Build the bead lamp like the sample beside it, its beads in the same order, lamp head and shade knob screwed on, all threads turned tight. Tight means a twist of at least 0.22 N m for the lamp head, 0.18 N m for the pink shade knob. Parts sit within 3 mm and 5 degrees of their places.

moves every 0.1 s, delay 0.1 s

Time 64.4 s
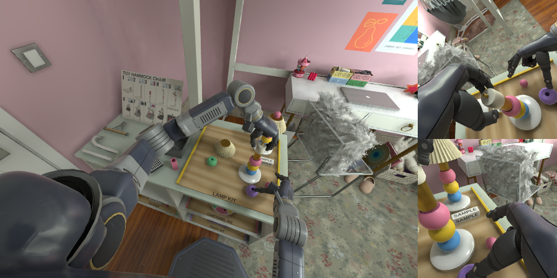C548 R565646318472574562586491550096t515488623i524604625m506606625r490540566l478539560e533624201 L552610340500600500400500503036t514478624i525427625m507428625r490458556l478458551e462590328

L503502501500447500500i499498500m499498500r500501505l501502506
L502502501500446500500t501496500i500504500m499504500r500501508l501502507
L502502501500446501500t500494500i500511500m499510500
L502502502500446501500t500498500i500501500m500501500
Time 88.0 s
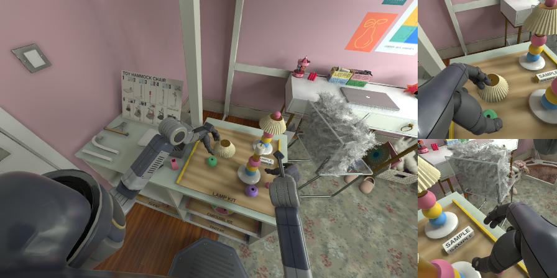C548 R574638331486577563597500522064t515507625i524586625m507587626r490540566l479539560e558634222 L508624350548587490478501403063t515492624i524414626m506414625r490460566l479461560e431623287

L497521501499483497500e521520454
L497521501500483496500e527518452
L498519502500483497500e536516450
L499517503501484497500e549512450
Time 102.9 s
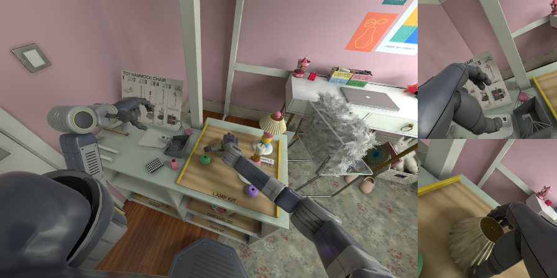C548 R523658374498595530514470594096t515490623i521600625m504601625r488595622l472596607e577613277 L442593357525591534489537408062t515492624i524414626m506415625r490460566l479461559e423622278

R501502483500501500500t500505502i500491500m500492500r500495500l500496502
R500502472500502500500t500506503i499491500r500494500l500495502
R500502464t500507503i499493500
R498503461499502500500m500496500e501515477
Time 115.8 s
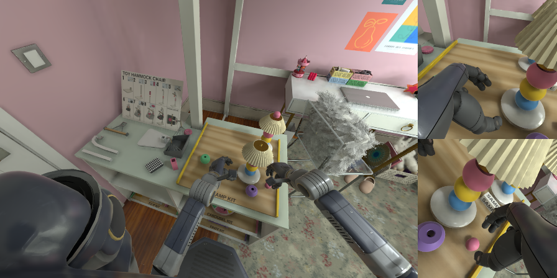C548 R571649323500600500498500600043t515518624i524575626m506575625r490540566l478539559e615609232 L527646333564574521521509403058t515490624i523417626m506417625r490460566l479461559e469626228

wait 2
R501511501
R501523501t500501500i500498500m500498500
R501528501t500510500i500489500m500490500r500500501
R501528500t500512500i500488500m500488500
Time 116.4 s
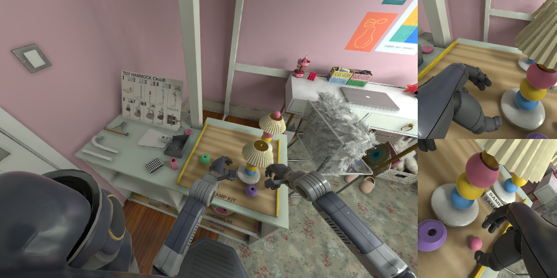C548 R571654323500600500498500600042t515518624i524575626m506575625r490540566l478539559e614610231 L527646333564574521521509403058t515490624i523417626m506417625r490460566l479461559e469626228

R501520500t500512500i500489500m500489500
Rt500504500
R502503501t500503499i499498499m500498499r500500499
Rt501509497i499496498m500496497r500501498l501501498
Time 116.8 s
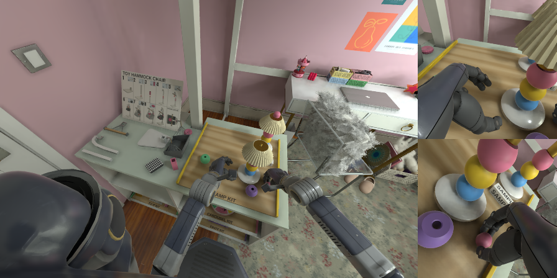C548 R571661323500600500498500600022t515527625i524564626m506564626r490540566l478539559e611612229 L527646333564574521521509403058t515490624i523417626m506417625r490460566l479461559e469626228

Rt501514496i499494498m500494497r500500497
R503493498t501514496i499494498r500500497l501500497
R504478494500501500500t501514496i499493498m500493498r500500497l500500498e506493497
R505465491r500500497l500500498e510489498
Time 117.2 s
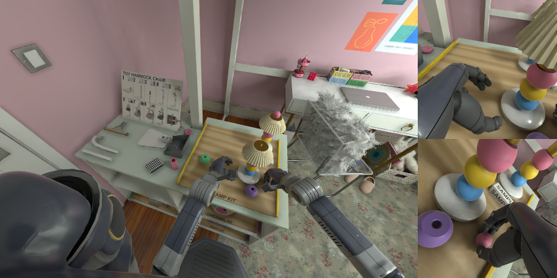C548 R571660323500600500498500600021t515528624i524564625m506564625r490540564l479540557e612612229 L527646333564574521521509403058t515490624i523417626m506417625r490460566l479461559e469626228

R505457491500501500500r500500497l500500498e511488502
R504451495r500500497l501501498
R502448498499501500500
R501448500499501500500r500501497l500501498
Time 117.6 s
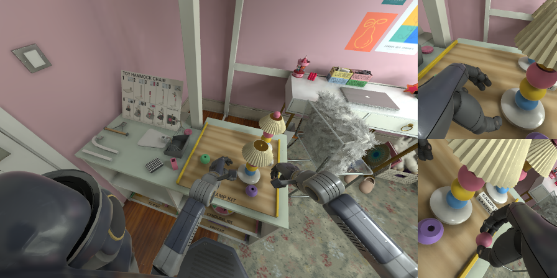C548 R572640319500600501500499600021t515528624i524564625m507564625r490540560l479540555e617606229 L527646333564574521521509403058t515490624i523417626m506417625r490460566l479461559e469626228

R501448501500501500500e513476529
R498449505500501500500e513471536
R492451510499501500500r500501498l500501498e510468545
R483458518499501501500e501468555
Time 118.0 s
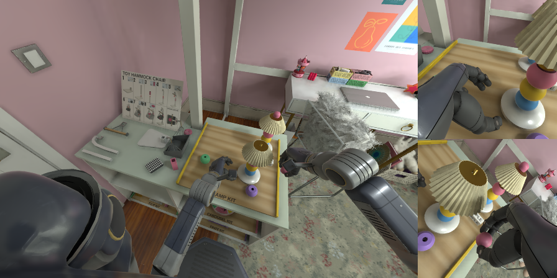C548 R572616320501600501502499600021t515528624i524564625m507564625r490541558l478541553e623596240 L527646333564574521521509403058t515490624i523417626m506417625r490460566l479461559e469626228

R474466527500501501500e491469561
R469474532500501500500r499502499e483470562 L502501501
R467481533500501500500e476473558
R472493527500501500500e478481543
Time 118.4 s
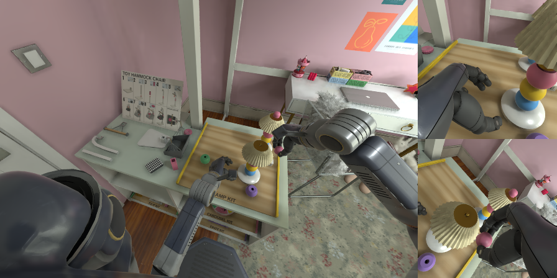C548 R562601328500600500503500600021t515528624i524564625m507564625r490542556l478542551e620584263 L527646333564574521521509403058t515490624i523417626m506417625r490460566l479461559e469626228

R481505519
R492508510
R499505504
hold
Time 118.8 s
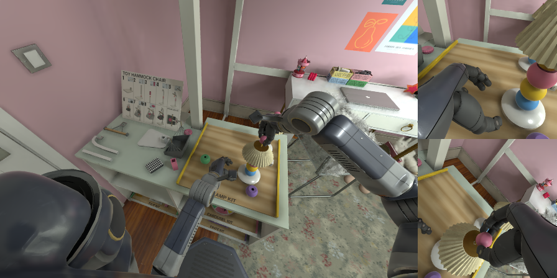C548 R551599338500600500504500600021t515528624i524564625m507564625r490543556l478542551e614580274 L527646333564574521521509403058t515490624i523417626m506417625r490460566l479461559e470626227

hold
hold
R502504501
R502506500
R502507499
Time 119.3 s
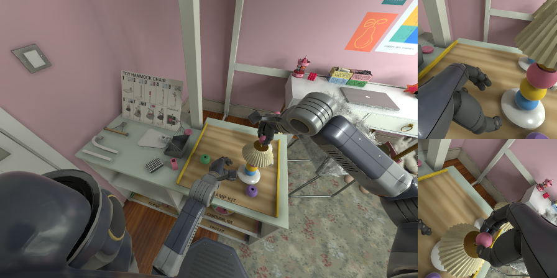C548 R551599338500600500504500600021t515528624i524564625m507564625r490543556l478542551e614581274 L527646333564574521521509403058t515490624i523417626m506417625r490460566l479461559e469626227

R502507500
R501507501
R501506501
R501506501
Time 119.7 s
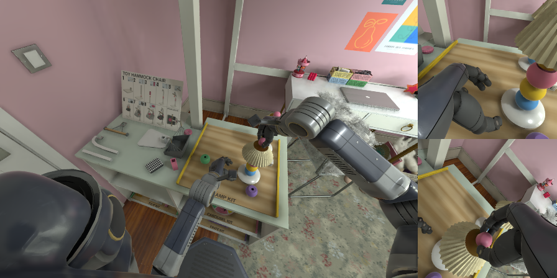C548 R551602338500600500504500600021t515528624i524564625m507564625r490543556l478542551e614582273 L527646333564574521521509403058t515490624i523417626m506417625r490460566l479461559e469626228

R502506501
R502506501
R502505501
R502502501
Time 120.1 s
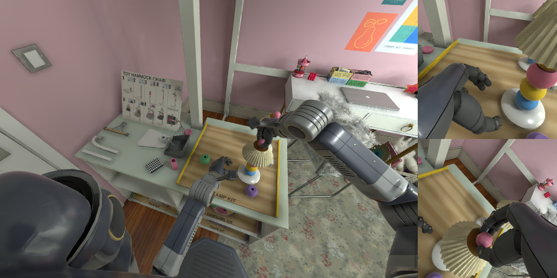C548 R551603338500600500504500600021t515528624i524564625m507564625r490543556l478542551e614583273 L527646333564574521521509403058t515490624i523417626m506417625r490460566l479461559e469626228

hold
R502502501
hold
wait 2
R501502501500520500500
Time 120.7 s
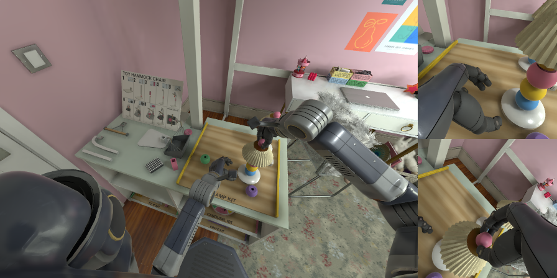C548 R551603338500600500504500600021t515528624i524564625m507564625r490543556l478542551e614583273 L527646333564574521521509403058t515490624i523417626m506417625r490460566l479461559e469626228

R501502500500540501500
R501502500500546500500t501512497i499494499m499493497e472476537
R501502500500542500500t501509498i499496499m499495498e476457535
R502502500500525500500t500503499i500498499m500498499e483466523
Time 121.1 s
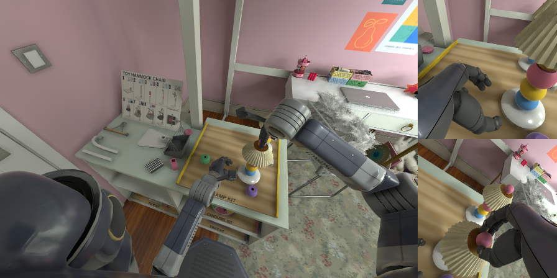C548 R551603338500600500549500587021t515528624i524564625m507564625r490543556l478542551e607579282 L527646333564574521521509403058t515490624i523417626m506417625r490460566l479461559e469626227

R502502501500504500500t500499500i500501500m501500500e494479509
R502502501499479500500t500498500i500502500m501502500e514483492
R502502500499458500500t500497500i500503500m500503500
R502502500499448501500t500496500i500504500m500504500
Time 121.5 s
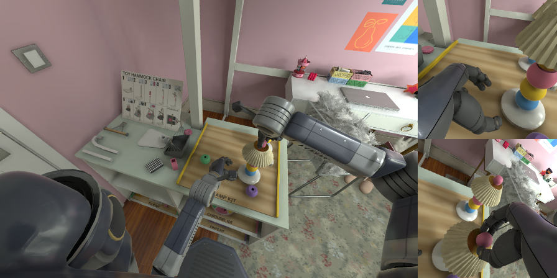C548 R551603338500600500556500583024t515526624i524565625m507566626r490543556l478542551e609568283 L527646333564574521521509403058t515490624i523417626m506417625r490460566l479461559e470626227

R501502501500446501500t500496500i500506500m500506500r500498504l500498504
R501501502501448501500i499505500m500504500r500499504l500499503
R501501502500451501500i499503500r500498507l501498506
R501501502500453501500r500500504l501500503
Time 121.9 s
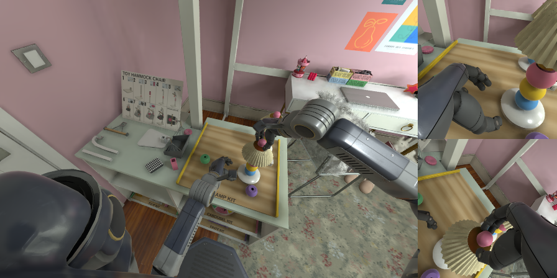C548 R551603338500600499490501599033t515523624i524570625m507571625r490542558l478541553e620573269 L527646333564574521521509403058t515490624i523417626m506417625r490460566l479461559e469626228

R502501502501453501500r500500504l500500503
R503501501501452500500t500508500i500492500m500492500r500499504l500499503
R502502501500450500500t501501500i500498500m500499500e486499521
R501501502500448500500i500498500m500498500l501499502
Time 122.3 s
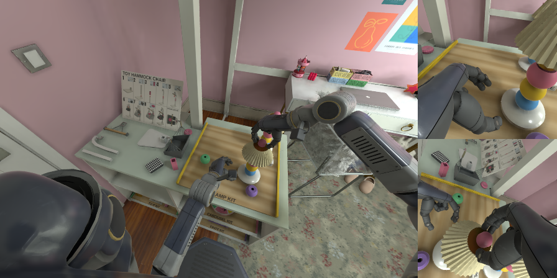C548 R551603338500600500420501560033t515523624i523571625m507571626r490541564l478540558e620578267 L527646333564574521521509403058t515490624i523417626m506417625r490460566l479461559e469626228

R501501502500447500500t500503500i500495500m500494500
R501502501500455501500t500506500i500495500m500494500e477485531
R502502501500477501500t500509501i500494500m500494500
R502501501500503500500t500501500i500499500m499498499
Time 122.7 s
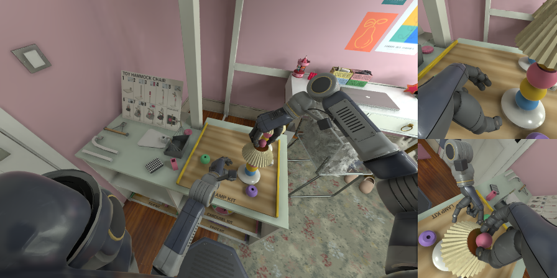C548 R551603338500600499401500489024t515526624i524565626m507565626r490540566l479539560e610575280 L527646333564574521521509403058t515490624i523417626m506417625r490460566l479461559e469626227

R502502501500529499500t500505498i500497499m499496498r500500499l500500499
R502502501500546499500t501510496i499495498m499494497r500500497l501500497
R503502501501552500500t501512496e522503471
R502502501501552501500r500500497
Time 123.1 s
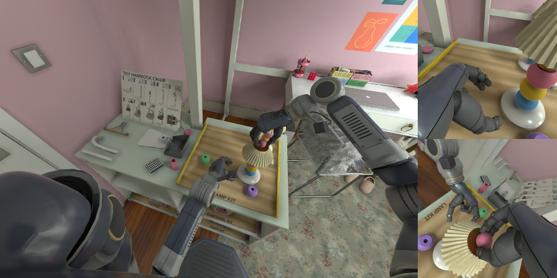C548 R551603338501600499403501523022t515527624i524564625m506564625r490540565l479539559e615577274 L527646333564574521521509403058t515490624i523417626m506417625r490460566l479461559e469626227

R502501501500549501500t501509498m500494498r500500497l501501497
R502501501500548500500e504492497
R502501501501548500500t502509498r500500497
R502501501501547500500i499495499r500501497l500500498
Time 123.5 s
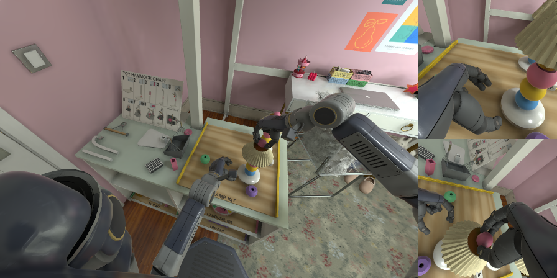C548 R551603338500600499446501584021t514528624i524564625m506565625r490540561l479540555e621576266 L527646333564574521521509403058t515490624i523417626m506417625r490460566l479461559e469626227

R502501501500549500500e484482530
R502502501500552500500
R502501501500554499500i499494498r500501498l500501498e464483546
R501502500500554499500t501508498e459474546
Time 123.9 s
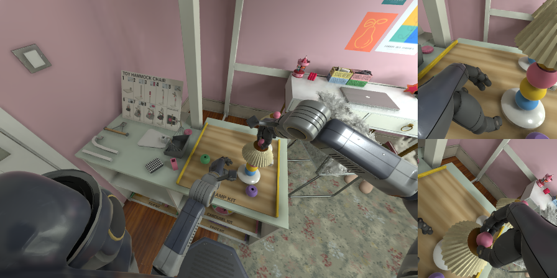C548 R551603338499600500518500598021t515528624i524564625m506564626r490541559l479540553e616572275 L527646333564574521521509403058t515490624i523417626m506417625r490460566l479461559e469626227

R501501500500540499500t500504499i500497499m500497499r500500499l500500499e468467534
R502501500t500499500i500501500m500501500r500499501l500499501
R502501500500489500500t500498500i500502500m500502500e502481499
R502501500499464500500t500497500i500503500m500503500r500500501
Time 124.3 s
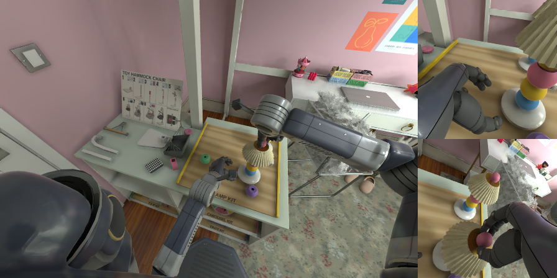C548 R551603338500600501567500574023t515527624i524564625m506565626r490541558l478540552e607562285 L527646333564574521521509403058t515490624i523417626m506417625r490460566l479461559e470626227

R503502500499452500500t500496500i500504500m500503500
R502502501500449500500t500496500i500506500m500506500r500500502l501500502
R501501502500450500500i500505500m500504500
R501502502500453501500i500503500r500501504l500500504
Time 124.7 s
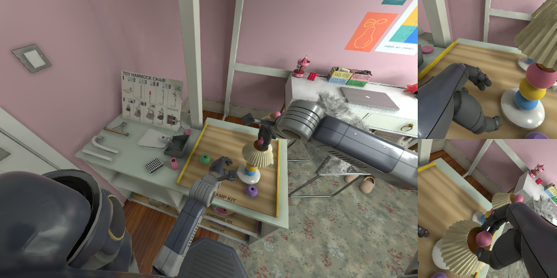C548 R551603338500600500509500600031t515523624i524569625m506569626r490540559l478539553e619563273 L527646333564574521521509403058t515490624i523417626m506417625r490460566l479461559e469626228

R501502502500455501500r500500504e507510487
R502501502500456501500l500500503
R502501501500457501500
R502502501501456500500t500508501i500492500m500491500r500500503l501500503
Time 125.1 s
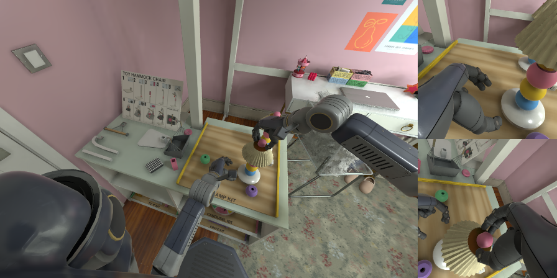C548 R551603338500600499443501582035t515522624i524572625m506572626r490540563l478539557e623569265 L527646333564574521521509403058t515490624i523417626m506417625r490460566l479461559e469626228

R502502502501453500500t500511501i500488500m500489500
R502502502500450500500m500494499e480498529
R501501501500448500500t500500499m500499499
R501501501500455500500t500505498i499499499m500497498r500500499l500500499
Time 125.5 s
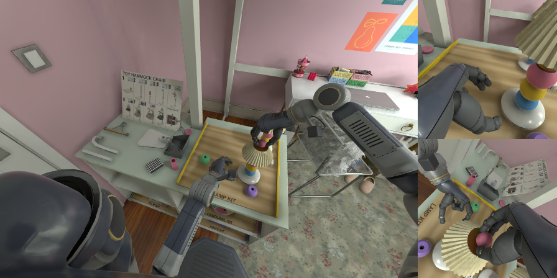C548 R551603338500600500403500525022t515527625i524564626m506565626r490540566l479539560e617574273 L527646333564574521521509403058t515490624i523417626m506417625r490460566l479461559e469626228

R502502501500477500500t501510496i499498498m500494498r500500497l500500498
R502502501500503500500t500515496i499497498m500493498l500500497e502496499
R502502501500529500500i499495499r500500497e517500482
R502501501500545500500r500500497l501500497
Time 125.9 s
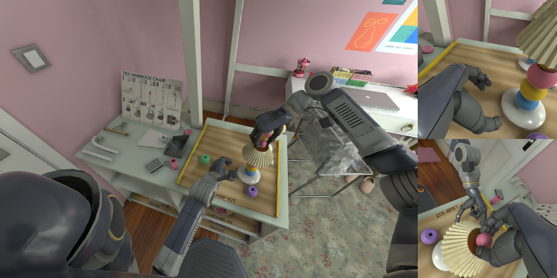C548 R551603338500600499401500489022t516527624i524564625m506564625r490540564l479539558e612572279 L527646333564574521521509403058t515490624i523417626m506417625r490460566l479461559e469626227

R502501501500550500500
R502502502500549500500r500500497l501501498e518489477
R502502502501547500500r499500497l500500498
R502502501500544500500e506483495
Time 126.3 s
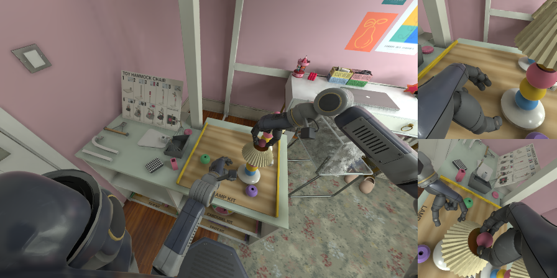C548 R551603338500600499418500557021t514528624i524564626m506565626r491540561l479540555e621572267 L527646333564574521521509403058t515490624i523417626m506417625r490460566l479461559e469626228

R502501501500543500500r500501497l500500498
R502501502500544500500
R502502501500545501500
R502502501500547501500t502512497r499501499l500501499
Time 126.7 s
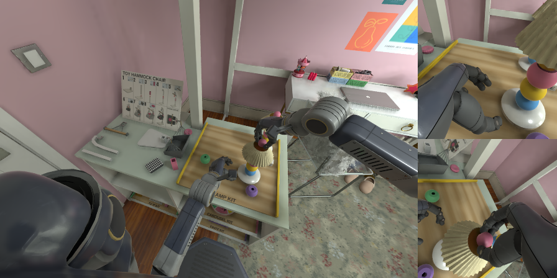C548 R551603338500600500472500596021t514528624i524564626m506565626r490541558l479540553e623565266 L527646333564574521521509403058t515490624i523417626m506417625r490460566l479461559e469626228

R502502501499550500500
R502502501499553500500e459485547
R502502501500551500500i499495498r500501499l500501499e457484543
R502501500500531500500
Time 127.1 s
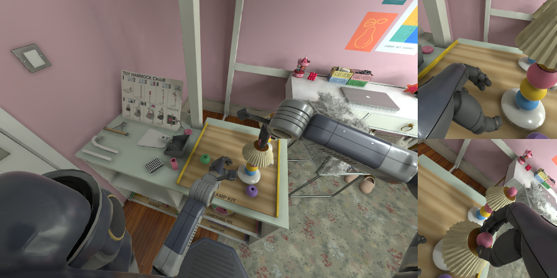C548 R551603338499600500545500589021t515528624i524564626m506565626r490542557l478541552e612561280 L527646333564574521521509403058t515490624i523417626m506417625r490460566l479461559e469626227

R502501500500510500500
R502501500499502500500
hold
hold
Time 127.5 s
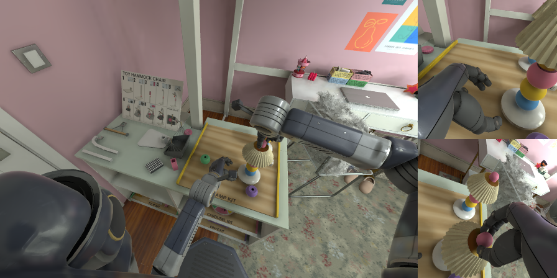C548 R551603338500600500568500573021t515528624i524564625m506565626r490542556l478542551e606560286 L527646333564574521521509403058t515490624i523417626m506417625r490460566l479461559e469626227

R502502501500499500500t501509498i499496499m500495498e495491504
R502502501500495500500t500503500i500499500m500498500e499486501
R502501500500477501500t500499500i500501500m500501500e512492489
R502502500499458501500t500498500i500502500m500502500
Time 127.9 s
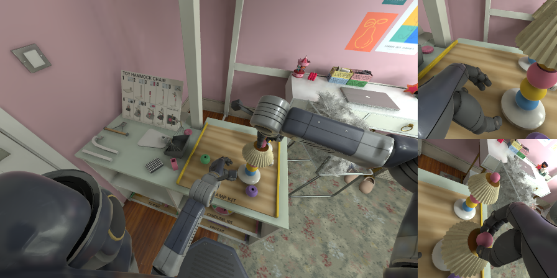C548 R551603338500600500566499575022t515528625i524564625m506565626r490542556l478542551e607557285 L527646333564574521521509403058t515490624i523417626m506417625r490460566l479461559e470626227

R502502500500449500500t500497500i500503500m500504500e528505469
R501502501500448500500t500496500i500504500m500505500
R501501501500452501500t500496500i500505500m500506500r500500503l501498502e517509475
R501501501500455501500m500503500r500499504l501497503
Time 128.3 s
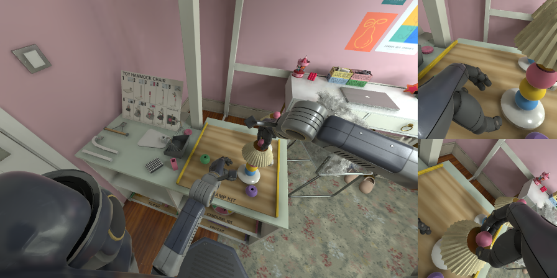C548 R551604338501600500501500600029t515525625i524568626m506569626r490542556l478542551e620560271 L527646333564574521521509403058t515490624i523417626m506417625r490460566l479461559e469626228

R501501502500457501500r500500505l500498505
R501502502500458501500r500500504
R502502502500458501500t500504500i500497500m500496500r500499506l500500505
R502502501500455500500t500511500i500489500m500489499
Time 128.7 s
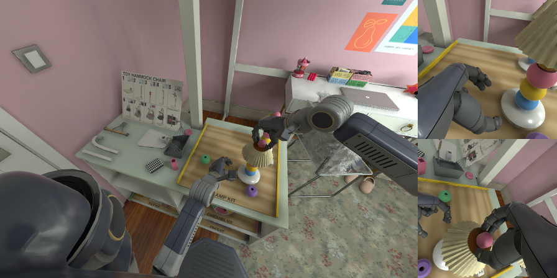C548 R551604338500600499439500579035t515522625i524572626m506572626r490542561l478539556e624567265 L527647333564574521521509403058t515490624i523417626m506417625r490460566l479461559e469626228

R502502501500452500500t500505499i500498500m500497499e484505524
R501501501500450500500t500503500i500497500m500496500
R501501501501448500500t499502499i499498499m500498499
R501501501501461500500t500508499i499494499m500495499r500500499l501500499e478491527
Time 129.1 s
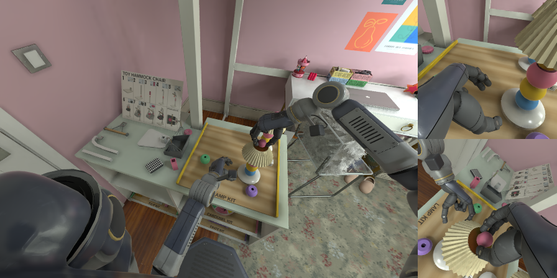C548 R551603338500600499402500519025t516527624i524567626m506567625r490541566l478539559e617571274 L527646333564574521521509403058t515490624i523417626m506417625r490460566l479461559e469626227

R501501501500483500500t500512497i499493499m500494498r500500497l501500497
R502502501500511499500t500514496
R502502501500536499500r500500497
R502502501500548500500i499495498r500500497l501501498e524497471
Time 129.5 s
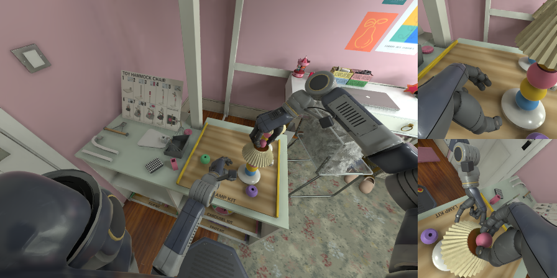C548 R551603338500600500400500493022t515527625i524563626m506564625r490541563l479539557e613570278 L527646333564574521521509403058t515490624i523417626m506417625r490460566l479461559e469626227

R502502502500550501500m500494498l501501498
R502502502500548500500t502512497i499494498r500500497l500501498
R502502502500545500500
R502502501500542500500r500501497l500500498
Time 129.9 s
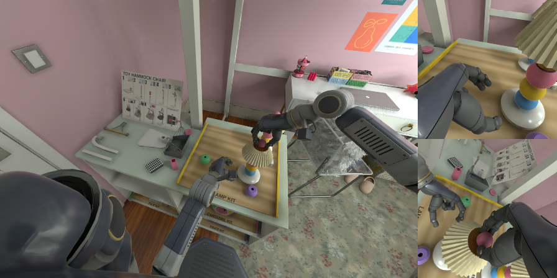C548 R551604338500600499416500555021t514528624i524564625m507565625r490541561l479540555e622569267 L527646333564574521521509403058t515490624i523417626m506417625r490460566l479461559e469626228

R502502501500542501500
R502502501500543501500r500501498l500501498
R502501501500545500500
R502502501499548500500t502512497r499501498l500501499
